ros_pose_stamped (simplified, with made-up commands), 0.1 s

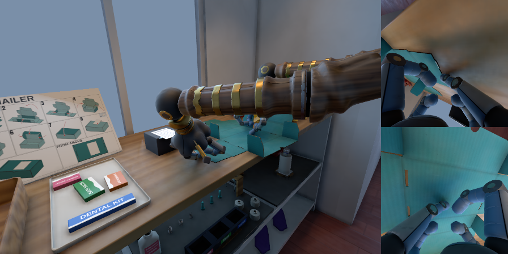R 625 -22 17, 1 30 -95, 56 79 25, 10, tips 0 4 176, 34 0 132, 0 34 132, -34 0 132. L 603 297 12, 34 -51 -79, -44 65 -62, 12, tips 0 -3 177, 34 0 132, 0 -34 132, -34 0 132. Base. Camera 118 631 305, 81 -50 -30, -54 -84 -6
right_pose: {position: {x: 0.6254, y: -0.0218, z: 0.0167}, orientation: {x: -0.291, y: -0.945, z: -0.146, w: 0.038}}
right_gripper: {position: 0.0100}
right_thumb: {thumb_x: 0.0000, thumb_y: 0.0045, thumb_z: 0.1756}
right_index: {index_x: 0.0340, index_y: -0.0001, index_z: 0.1319}
right_middle: {middle_x: -0.0003, middle_y: 0.0341, middle_z: 0.1316}
right_ring: {ring_x: -0.0343, ring_y: 0.0001, ring_z: 0.1320}
left_pose: {position: {x: 0.6033, y: 0.2969, z: 0.0122}, orientation: {x: -0.275, y: 0.904, z: -0.312, w: 0.095}}
left_gripper: {position: 0.0116}
left_thumb: {thumb_x: 0.0000, thumb_y: -0.0028, thumb_z: 0.1772}
left_index: {index_x: 0.0344, index_y: -0.0003, index_z: 0.1321}
left_middle: {middle_x: 0.0002, middle_y: -0.0340, middle_z: 0.1323}
left_ring: {ring_x: -0.0342, ring_y: -0.0002, ring_z: 0.1318}
base: {forward: 0.0000, left: 0.0000, turn_left: 0.000}

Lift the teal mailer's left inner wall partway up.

right_pose: {position: {x: 0.6225, y: -0.0221, z: 0.0045}, orientation: {x: -0.292, y: -0.945, z: -0.140, w: 0.043}}
right_gripper: {position: 0.0368}
right_thumb: {thumb_x: 0.0000, thumb_y: -0.0225, thumb_z: 0.1876}
right_index: {index_x: 0.0343, index_y: 0.0001, index_z: 0.1321}
right_middle: {middle_x: -0.0003, middle_y: 0.0340, middle_z: 0.1314}
right_ring: {ring_x: -0.0335, ring_y: 0.0000, ring_z: 0.1327}
left_pose: {position: {x: 0.6041, y: 0.2959, z: 0.0116}, orientation: {x: -0.276, y: 0.904, z: -0.312, w: 0.094}}
left_gripper: {position: 0.0157}
left_thumb: {thumb_x: 0.0000, thumb_y: 0.0017, thumb_z: 0.1791}
left_middle: {middle_x: 0.0000, middle_y: -0.0341, middle_z: 0.1331}
left_ring: {ring_x: -0.0345, ring_y: -0.0004, ring_z: 0.1317}
